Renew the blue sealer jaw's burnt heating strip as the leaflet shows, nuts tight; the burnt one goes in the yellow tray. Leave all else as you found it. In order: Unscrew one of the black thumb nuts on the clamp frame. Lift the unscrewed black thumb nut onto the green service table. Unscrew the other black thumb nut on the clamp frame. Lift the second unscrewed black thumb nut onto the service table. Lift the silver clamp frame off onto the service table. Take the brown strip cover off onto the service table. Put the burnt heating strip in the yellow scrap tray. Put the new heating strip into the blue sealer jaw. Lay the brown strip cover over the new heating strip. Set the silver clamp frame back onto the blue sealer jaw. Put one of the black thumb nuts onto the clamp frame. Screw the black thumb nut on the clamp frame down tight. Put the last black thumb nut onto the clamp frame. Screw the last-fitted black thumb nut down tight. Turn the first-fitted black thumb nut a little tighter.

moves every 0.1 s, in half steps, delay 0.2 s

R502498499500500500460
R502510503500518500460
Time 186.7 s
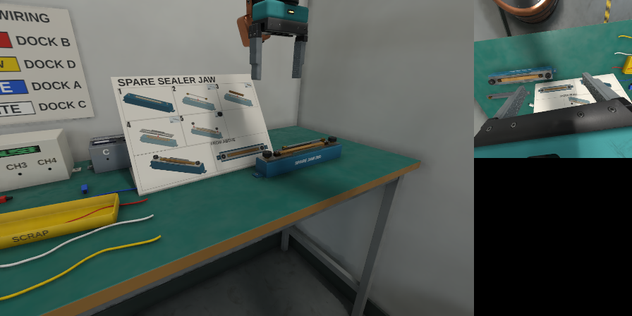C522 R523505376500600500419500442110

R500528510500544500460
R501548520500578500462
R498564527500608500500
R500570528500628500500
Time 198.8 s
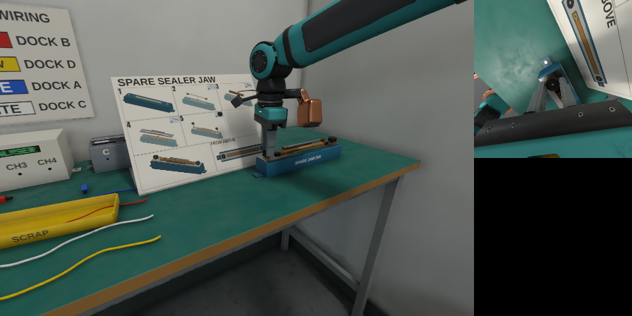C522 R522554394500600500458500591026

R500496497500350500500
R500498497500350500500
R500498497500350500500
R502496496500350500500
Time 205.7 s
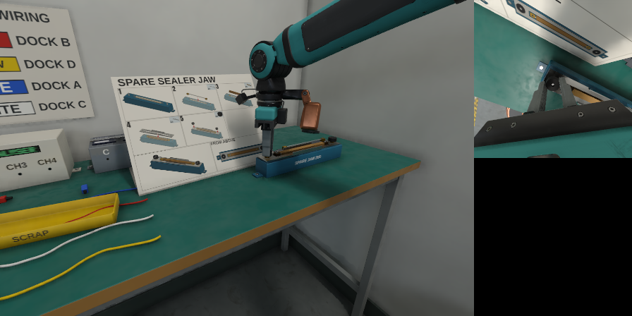C522 R522554394500600500517500599026

R500498497500350500500
R500498497500350500500
R500498497500350500500
R500498497500350500500
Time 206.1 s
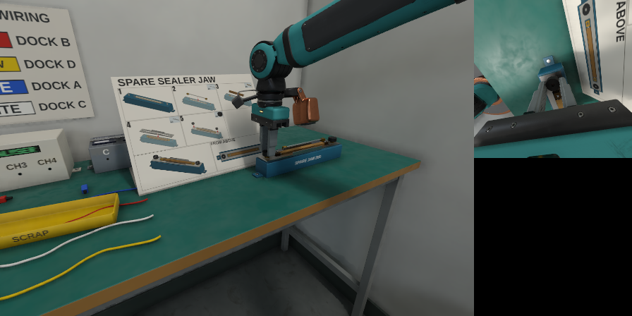C522 R522554394500600500433500574026

R500498497500350500500
R500498497500350500500
R502498496500350500500
R502498496500348500500
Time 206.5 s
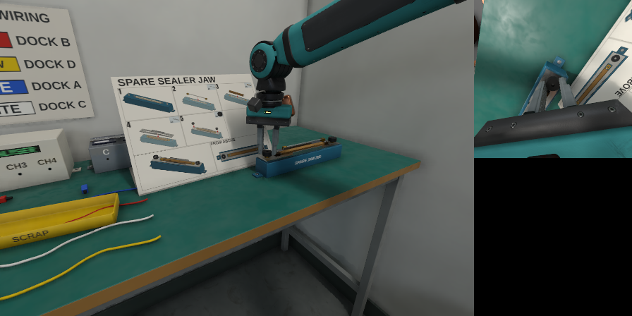C522 R522554394500600500401500512026

R502498496500348500500
R502498496500348500500
R502498496500350500500
R502498496502350499500
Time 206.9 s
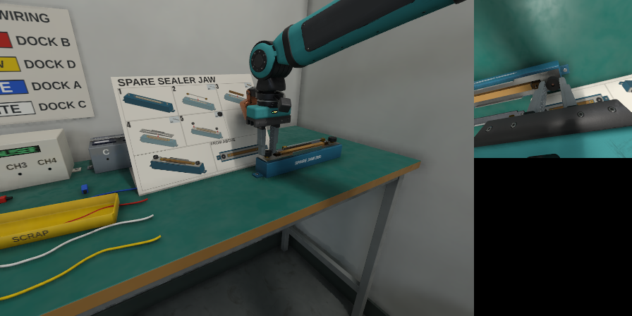C522 R521554394499600500430500428026

R502498496502350499500
R502498496502350499500
R503498498499350498500
R503498498499350498500
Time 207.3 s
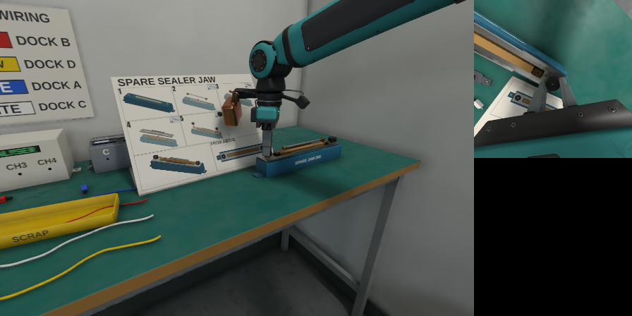C522 R521554394500600500494500400026

R503498498499350498500
R503498498500350500500
R503498498500350500500
R503498498500350500500
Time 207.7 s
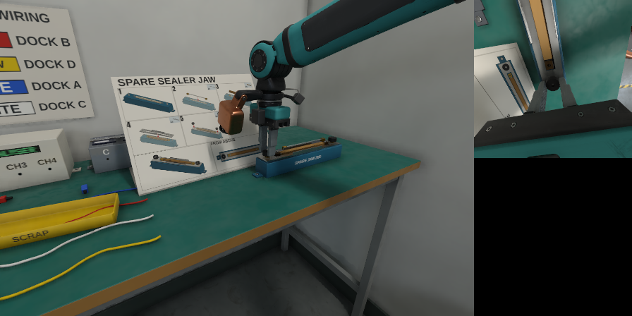C522 R521554394500600500568500427026

R502498499500350500500
R502498499500350500500
R502498499502358499500
R502498499502394499500
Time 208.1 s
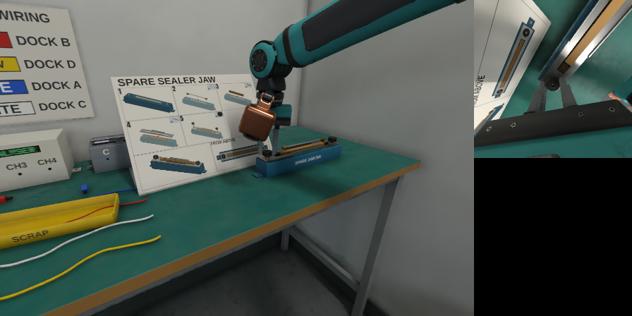C522 R522554394500600500600500499026

hold
hold
hold
hold
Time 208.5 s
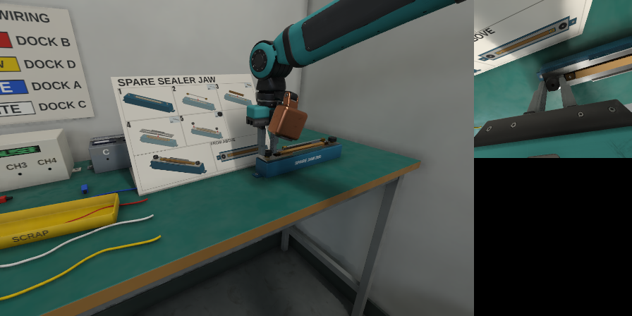C522 R522554394500600500590500543026

hold
R502498499500508500510
R502498499500522500508
R502498499500558500500
R502496499500598500500
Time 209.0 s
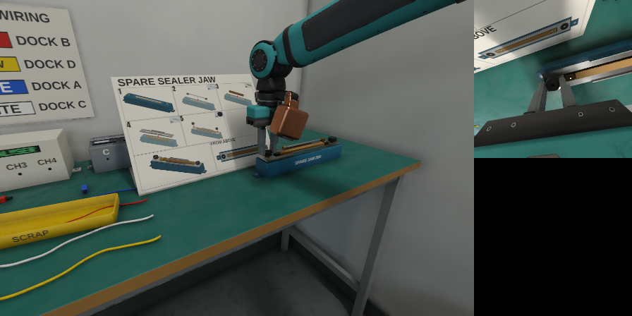C522 R522554394500600500591500542034

R502496499500628500500
R502498499500644500500
R502498499500648500500
R502498499500650500500
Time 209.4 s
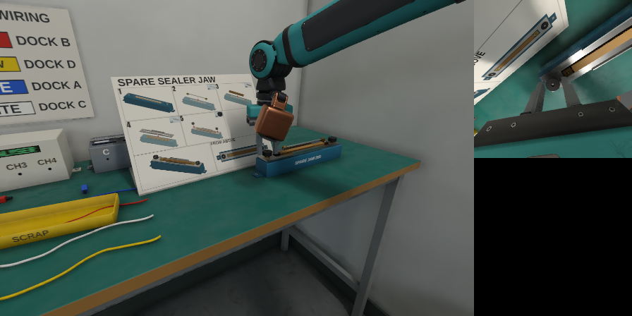C522 R522554394500600500600500493034

R502498499500650500500
R502498499500650500500
R502498499501650502500
R502498499501650502500
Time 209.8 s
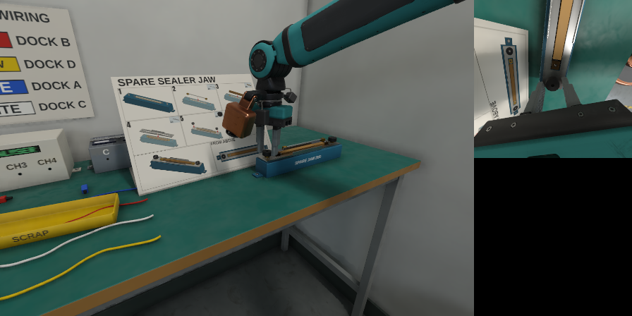C522 R522554394500600500556499417034

R502496499501650502500
R502496499500650500500
R502498499500650500500
R502498499500650500500
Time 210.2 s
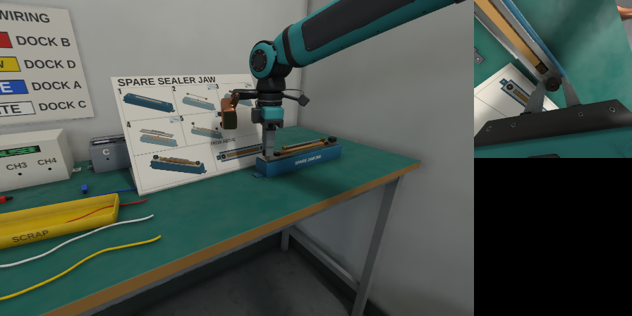C522 R522554394500600500488500401034

R500498497502648499500
R500498497502648499500
R499498498502650499500
R500498500500650500500
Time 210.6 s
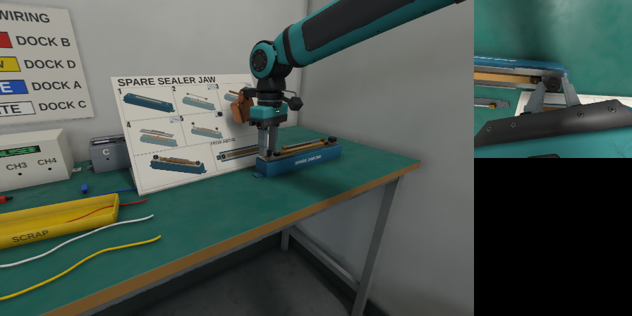C522 R522554394500600500420500440034

R502498499500650500500
R502498499500650500500
R502498499500650500500
R502498499500650500500
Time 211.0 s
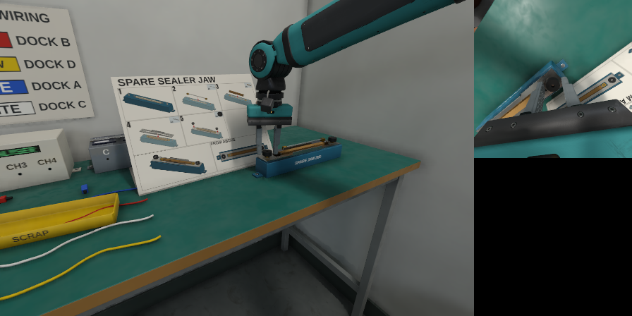C522 R522554394500600500404500527034

R502498499500650500500
R502498499500650500500
R502496499500650500500
R502496499500648500500
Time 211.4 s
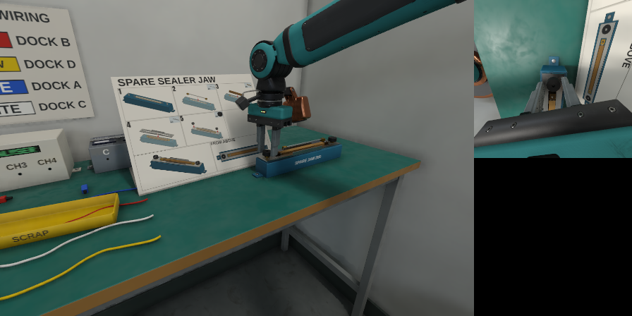C522 R522554394500600500445500584034

R502496499500648500500
R500498500500642500500
R500498500500606500500
hold
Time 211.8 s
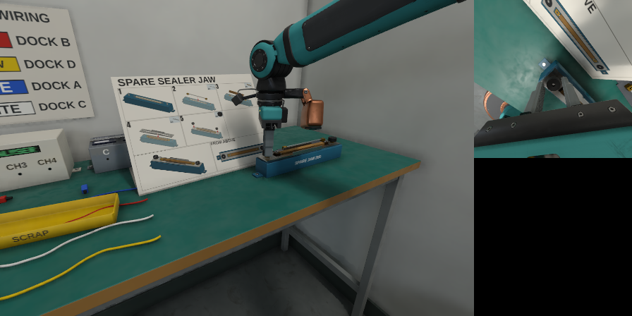C522 R522554394500600501522499597034

R502498499
hold
hold
hold
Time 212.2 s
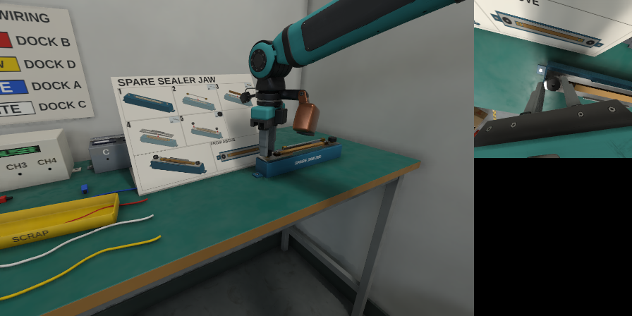C522 R521554394500600501555499583034

R502498499498492501483
R502498499498478501500
R502498499500440500500
R500498497500402500500
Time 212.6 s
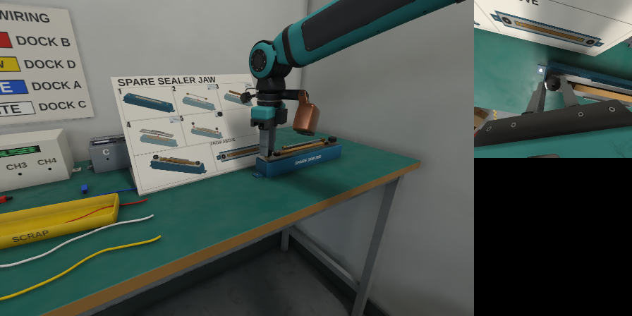C522 R522554394500600500553500585026

R500498497500372500500
R500498497500356500500
R500498497500350500500
R500498497500350500500
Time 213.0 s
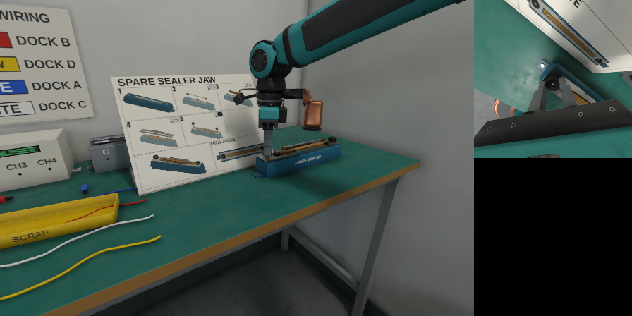C522 R522554394500600500487500599026

R500498497500350500500
R500498497500350500500
R500498497500350500500
R500498497500348500500
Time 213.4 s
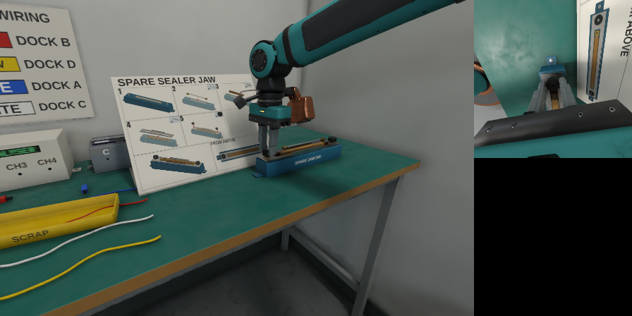C522 R522554394500600500426500567026

R500498497500348500500
R502498496500348500500
R502498496500350500500
R502498496500350500500
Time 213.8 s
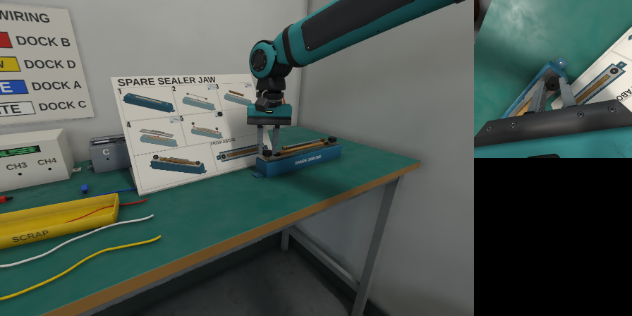C522 R522554394500600500402500481026

R502498496500350500500
R502498496500350500500
R502498496500348500500
R502498496500348500500
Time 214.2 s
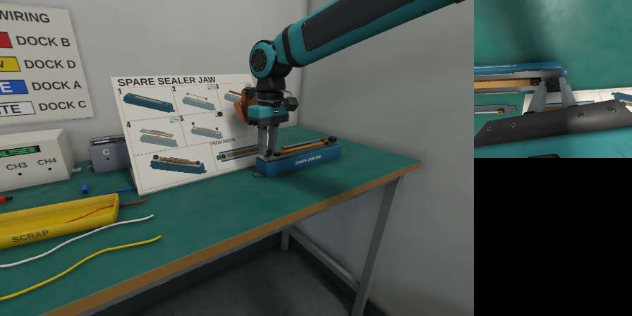C522 R521554394500600500437500422026

R502498496500348500500
R503498498500350500500
R503498498500350500500
R503498498500350500500
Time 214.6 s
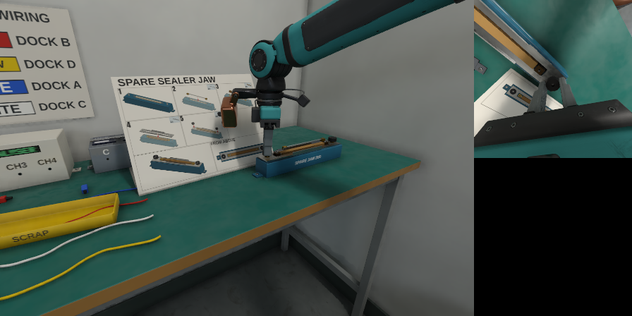C522 R521554394500600500514500401026

R503498498502350499500
R502498499500350500500
R502498499500348500500
R502498499500348500500
